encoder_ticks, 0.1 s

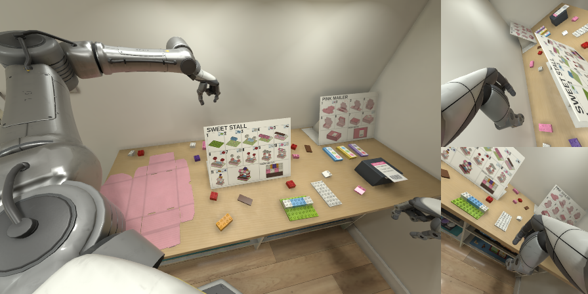R joints 46 89 -61 121 77 -36 11, 575 -372 144, 0 0 -100, 79 61 0, 22, tips 14 24 134, 16 77 136, 7 47 80, -10 43 71. L joints 95 87 -90 105 94 -47 7, 683 408 337, 8 13 -99, -86 51 0, 30, tips 13 -19 134, 16 -83 135, 7 -47 80, -11 -44 71. Torso joints 711. Base. Head 29 41. Camera 129 41 638, 66 36 -66, 48 -88 0
2570,3059,1351,3426,2921,1638,2176,22,14,24,134,16,77,136,7,47,80,-10,43,71,3124,3038,1019,3241,3113,1512,2124,30,13,-19,134,16,-83,135,7,-47,80,-11,-44,71,711,0,0,2048,2376,2517

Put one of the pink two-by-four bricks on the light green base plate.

2571,3059,1351,3426,2921,1637,2176,23,14,24,134,16,77,135,7,47,79,-10,43,71,3091,3025,1055,3147,3256,1504,1865,30,13,-19,134,16,-83,135,7,-47,80,-11,-44,71,711,0,0,2048,2376,2517
